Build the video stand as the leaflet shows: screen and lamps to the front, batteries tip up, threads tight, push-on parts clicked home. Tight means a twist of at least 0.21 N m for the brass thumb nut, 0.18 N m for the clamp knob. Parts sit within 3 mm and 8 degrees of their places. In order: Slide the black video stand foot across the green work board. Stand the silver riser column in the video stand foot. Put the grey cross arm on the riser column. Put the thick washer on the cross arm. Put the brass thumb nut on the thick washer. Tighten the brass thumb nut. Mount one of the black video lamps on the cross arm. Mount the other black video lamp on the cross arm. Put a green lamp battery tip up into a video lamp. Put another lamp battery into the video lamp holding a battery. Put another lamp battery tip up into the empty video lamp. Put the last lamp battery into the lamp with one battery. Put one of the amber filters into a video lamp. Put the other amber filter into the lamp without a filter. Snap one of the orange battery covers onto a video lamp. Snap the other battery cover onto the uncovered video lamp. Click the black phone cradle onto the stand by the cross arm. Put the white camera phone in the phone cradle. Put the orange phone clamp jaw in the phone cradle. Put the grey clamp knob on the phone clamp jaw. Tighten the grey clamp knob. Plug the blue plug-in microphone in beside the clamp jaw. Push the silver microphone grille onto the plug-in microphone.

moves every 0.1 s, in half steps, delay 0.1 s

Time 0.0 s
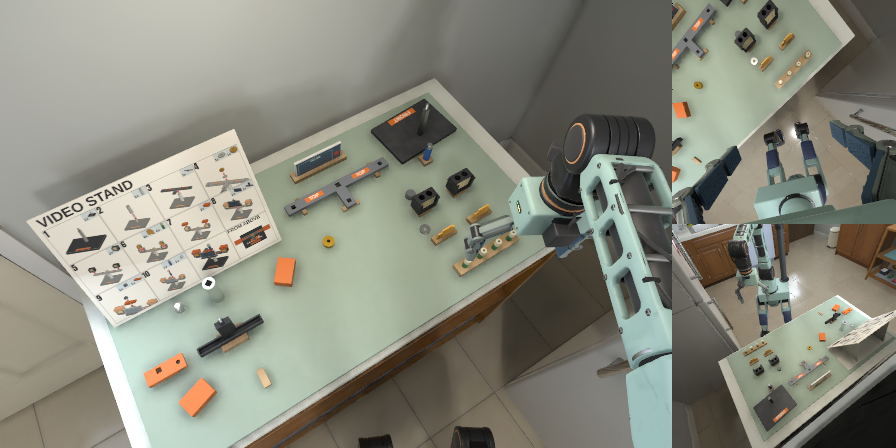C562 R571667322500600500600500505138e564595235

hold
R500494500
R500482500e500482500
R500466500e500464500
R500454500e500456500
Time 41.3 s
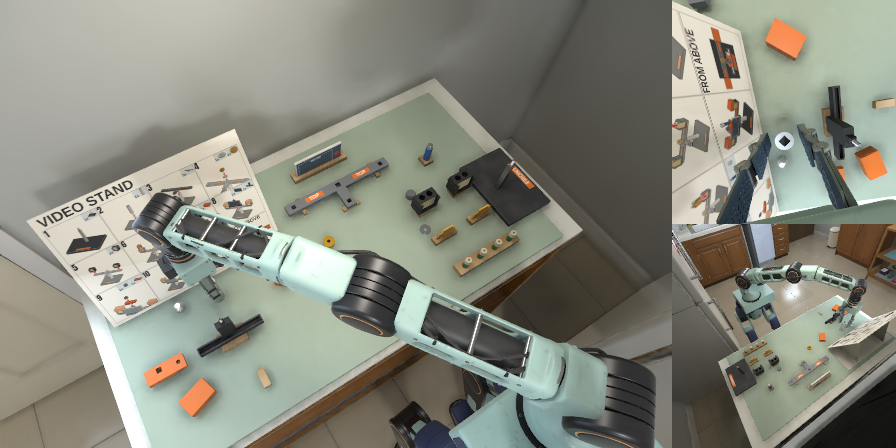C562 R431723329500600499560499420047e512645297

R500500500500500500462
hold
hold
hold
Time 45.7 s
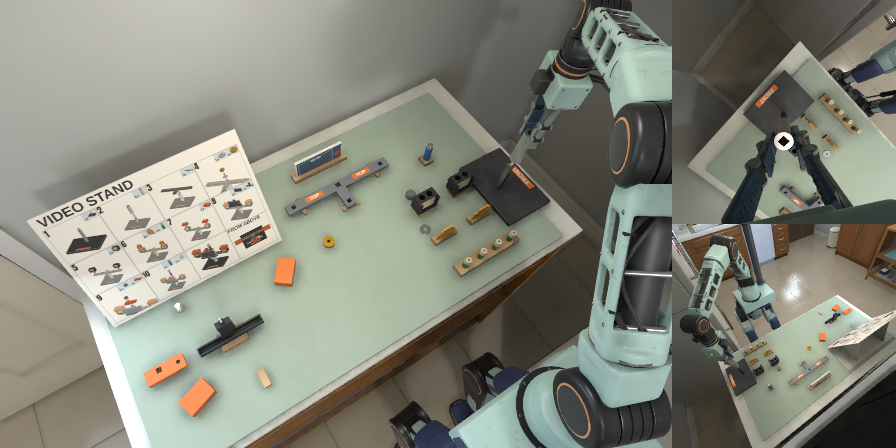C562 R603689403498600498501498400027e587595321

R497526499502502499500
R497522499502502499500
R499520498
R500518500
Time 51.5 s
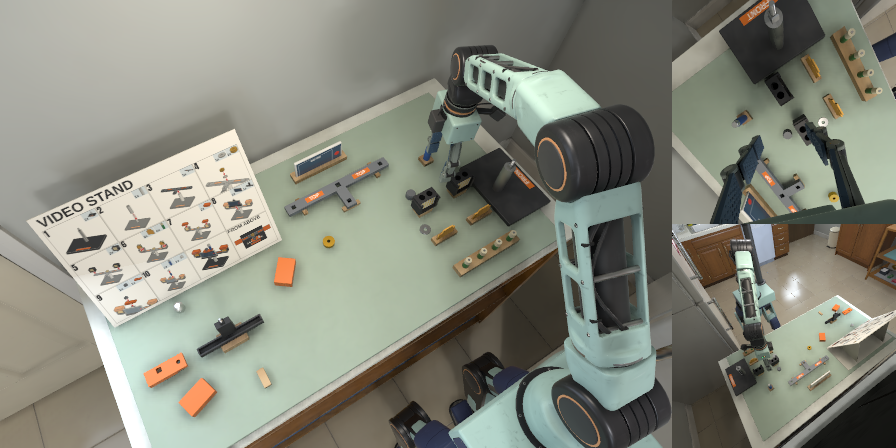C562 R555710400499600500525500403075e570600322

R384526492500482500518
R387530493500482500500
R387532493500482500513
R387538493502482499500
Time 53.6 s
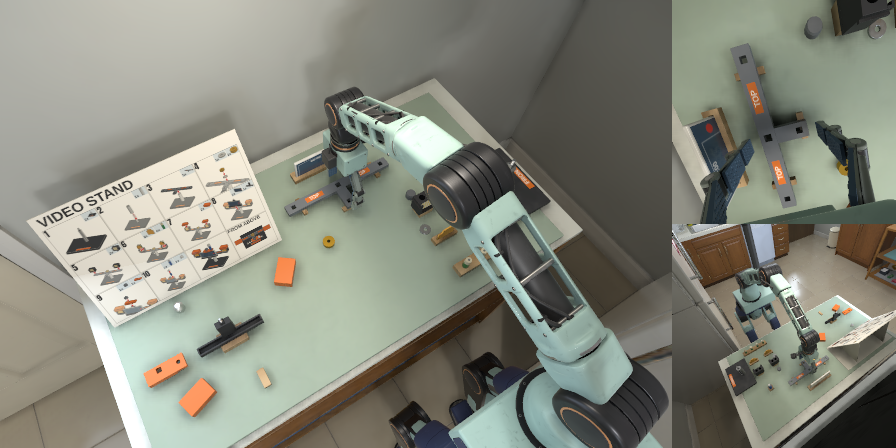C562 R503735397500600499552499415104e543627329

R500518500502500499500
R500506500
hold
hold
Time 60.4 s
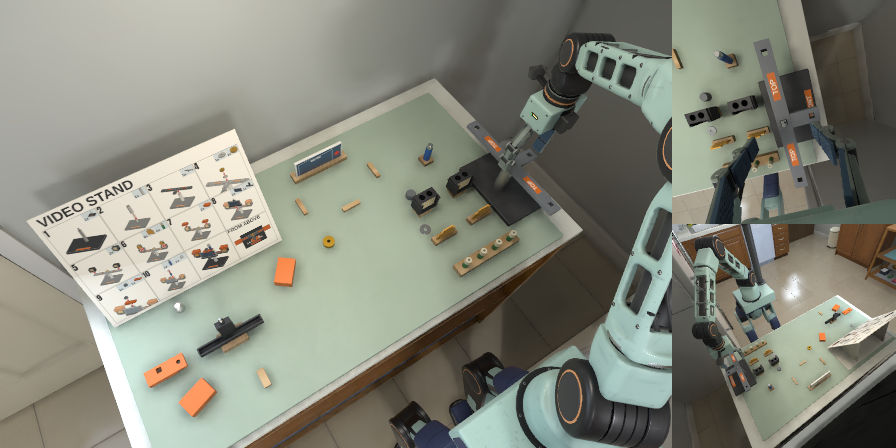C562 R599702395499600500586501552079e599591316

R404538427500500500486
R401552438
R403558450498498501484
R402566461
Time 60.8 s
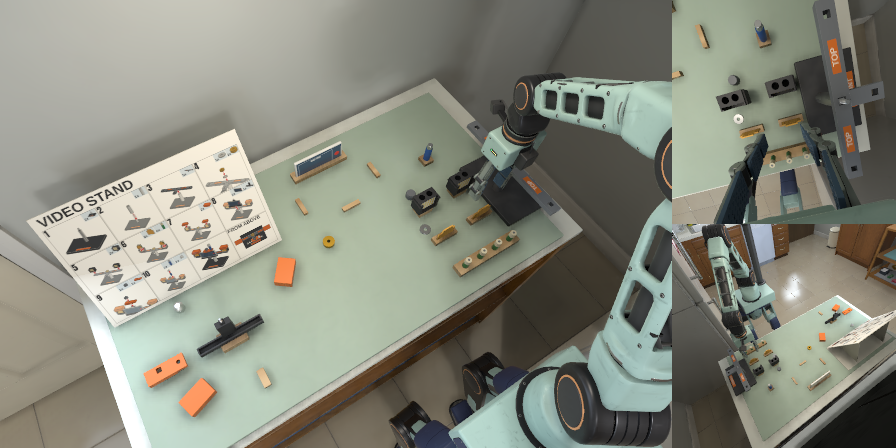C562 R578712380499600500586500552057e591588312

R403572471
R414574479500500500500
R431570486
R453560491
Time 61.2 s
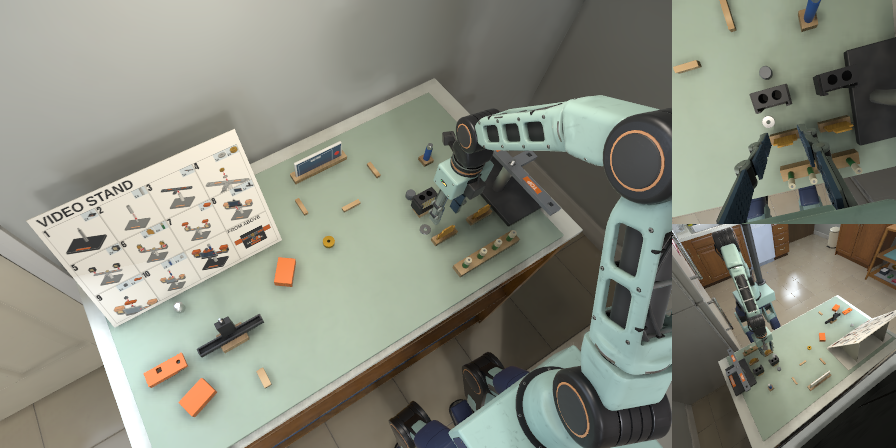C562 R560725374500600500585500552048e583592317

R479542498
R494520500
hold
hold
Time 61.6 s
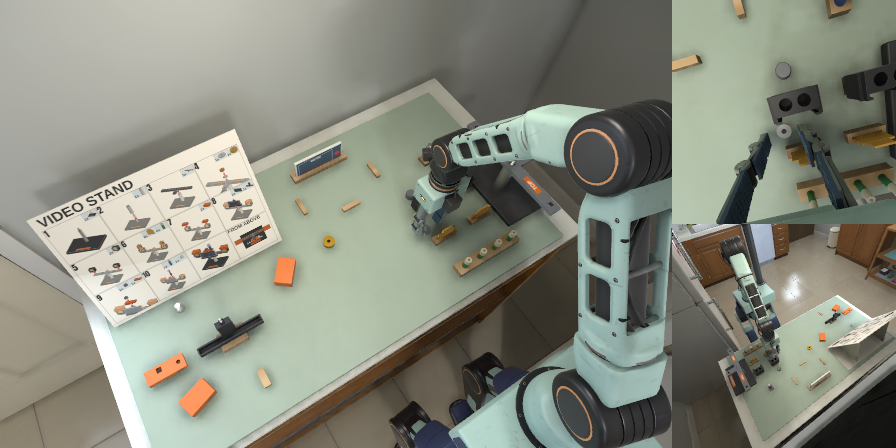C562 R554735373500600500585500552048e578597323

R500500500
hold
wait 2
R500508500
R500518500
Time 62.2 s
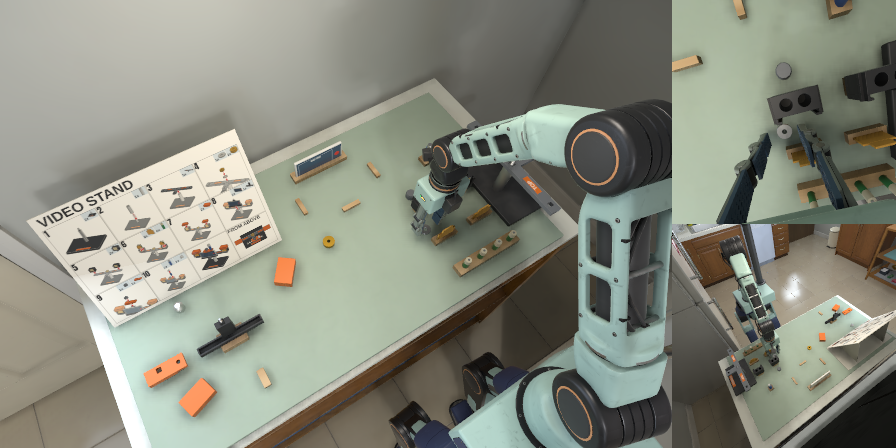C562 R554735373500600500585500552048e578597322

R500522500
R500522500
R500514500
hold
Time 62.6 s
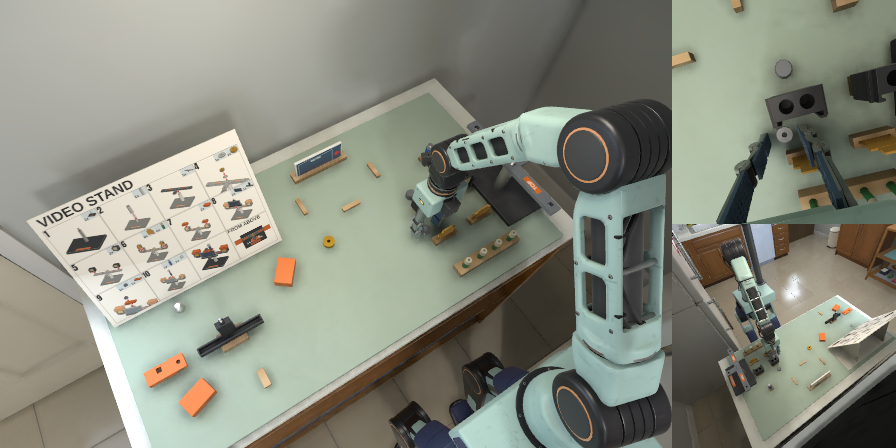C562 R554740373500600500585500552048e577600325

R500500500500500500490
R500500500500500500460
R500500500500500500460
R500500500500500500461
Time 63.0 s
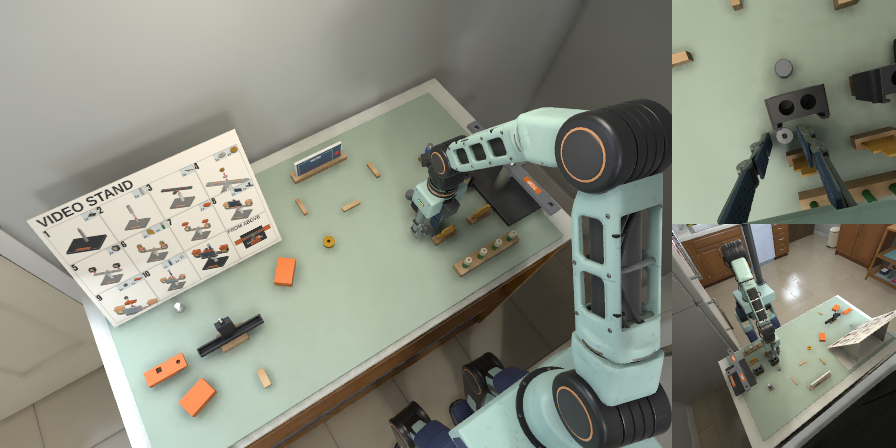C562 R554740373500600500585500552039e577600325

hold
hold
hold
hold
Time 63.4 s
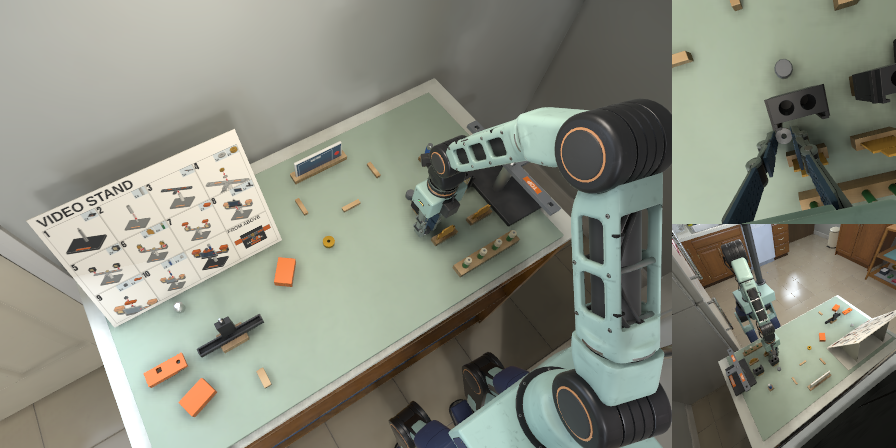C562 R554740373500600500585500552025e577600325

R503486501
R507470502
R520452511
R536440520
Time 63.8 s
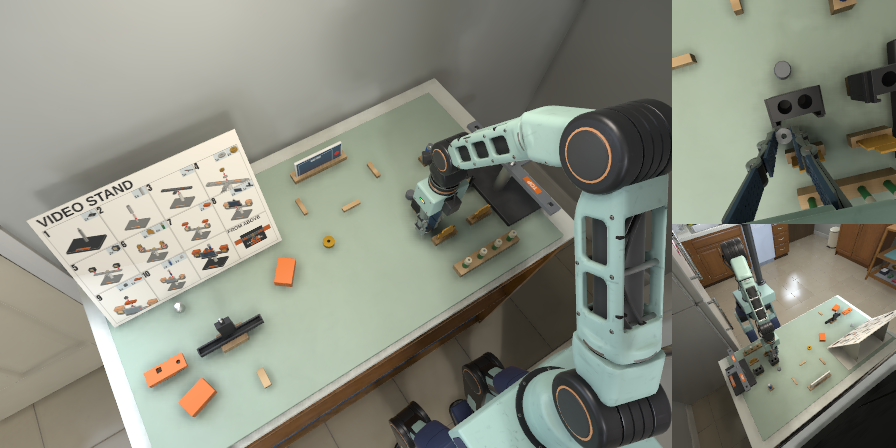C562 R555735373500600500585500552025e579597322

R552432534
R567428542
R575432546498500501500
R577438545
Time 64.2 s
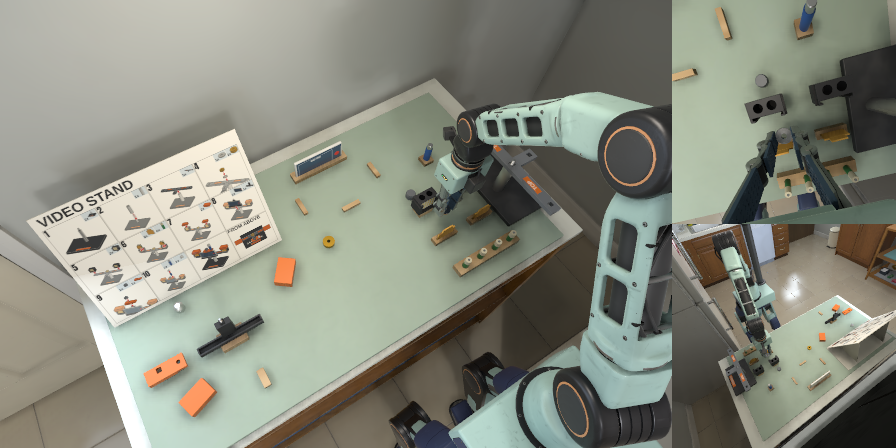C562 R567720381499600500585501552025e588592318

R581442550
R582448550500500500500
R585452551
R585458551
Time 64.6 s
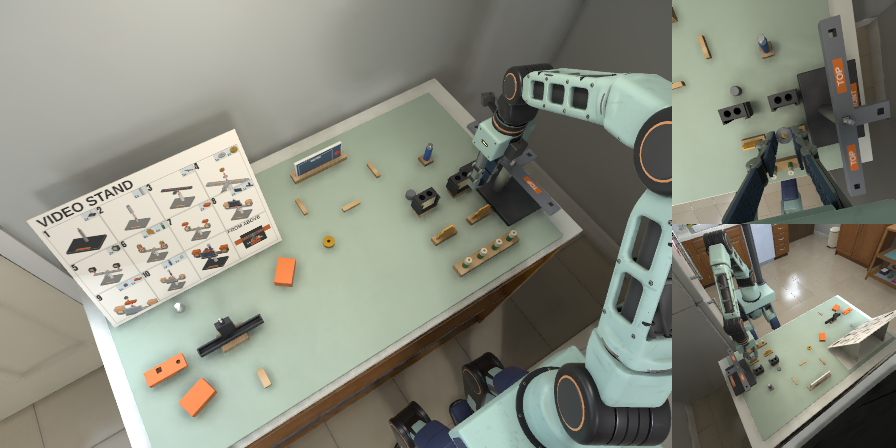C562 R583709391499600499585502552025e594592318

R580468549500500500500e538516522
R569484541
R544504526
R523516512
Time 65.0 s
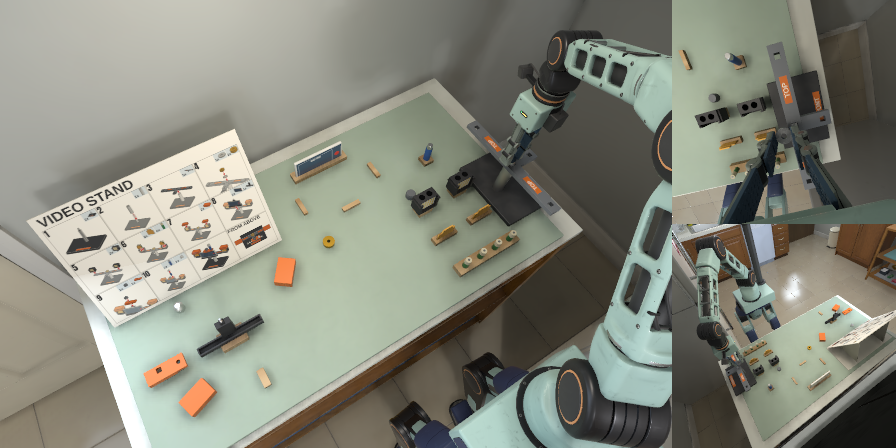C562 R601702402498600499585503552025e603596323

R508514504500500500500
hold
hold
hold
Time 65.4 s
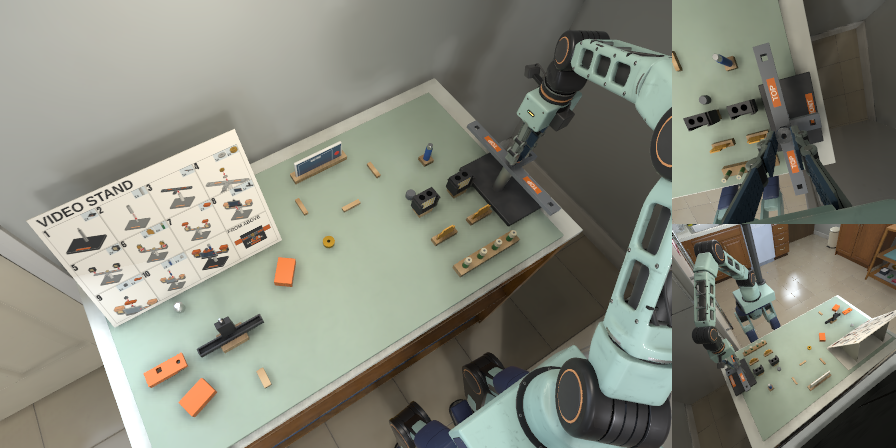C562 R603704403498600498585503552025e603597324

hold
hold
R498506501
R498514501
R498518501
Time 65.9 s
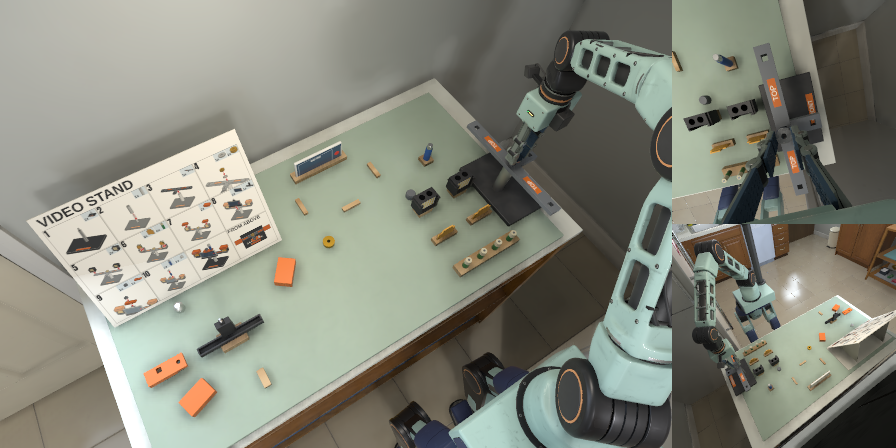C562 R603705403498600498585503552025e603597324

R500516500501500497500
hold
R498502501500500500500
hold
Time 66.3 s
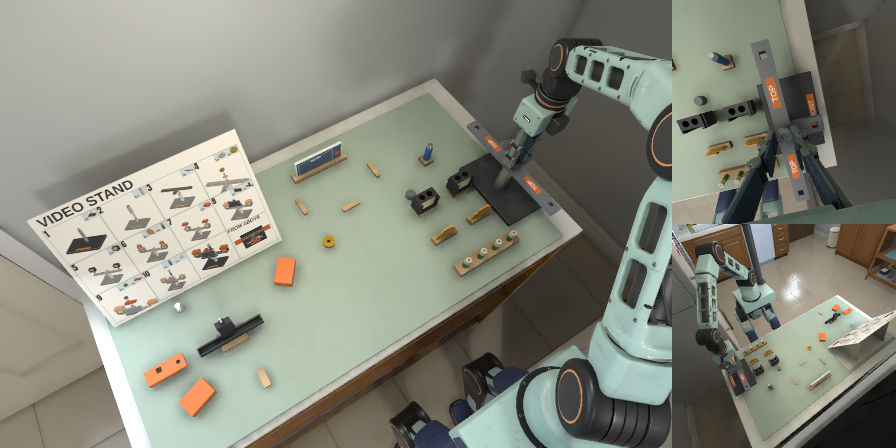C562 R603708403499600499585501552025e603598325

hold
R498506501
R498510501
R498514501
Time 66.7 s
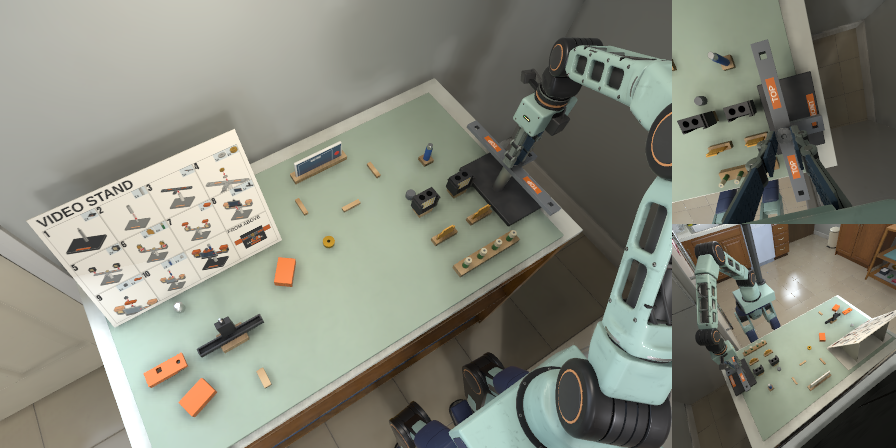C562 R603708403499600499585502552025e603598325

R500512500
hold
R500500500500500500513
hold
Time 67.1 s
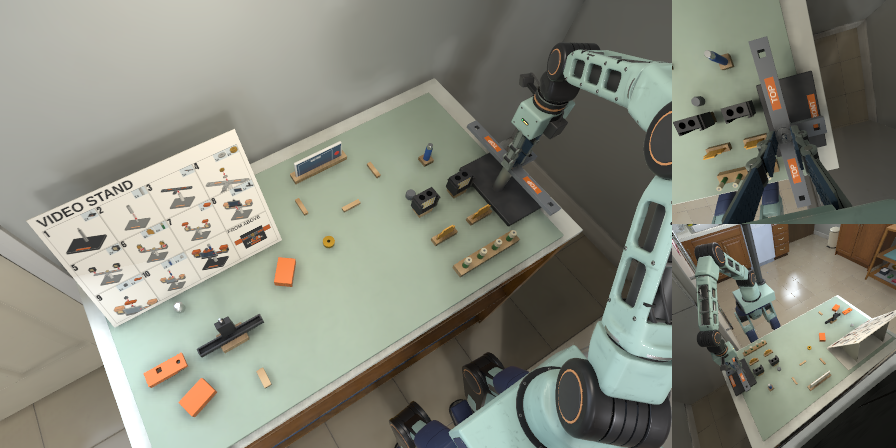C562 R602710403498600499585502552025e603599326

R500500500
hold
hold
hold
R497484499
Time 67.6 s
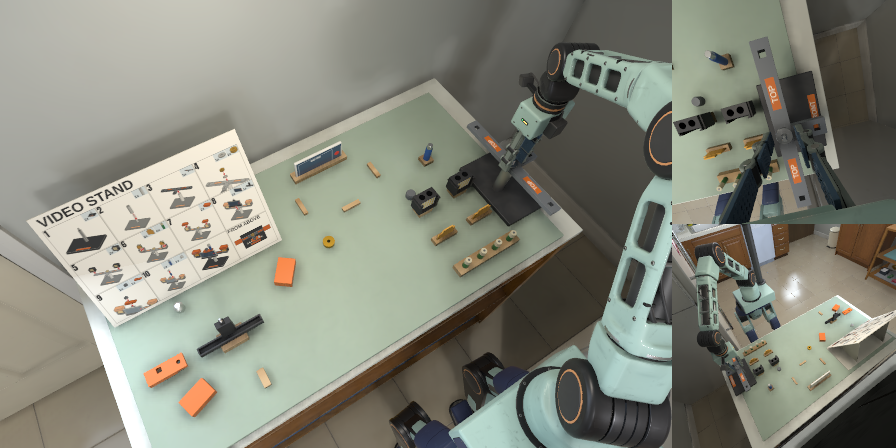C562 R602710403498600499585502552038e603599326

R488466495
R460456485500498500500
R430458476500494500500
R403472465499492498500
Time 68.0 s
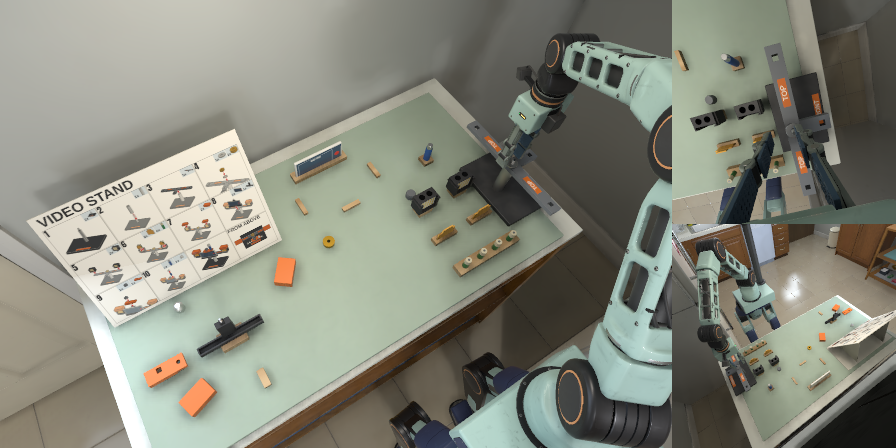C562 R596703401498600499585502553038e601596323

R389490459499492498503
R382504457500492500500
R382512457500492500504
R382518457500492500500
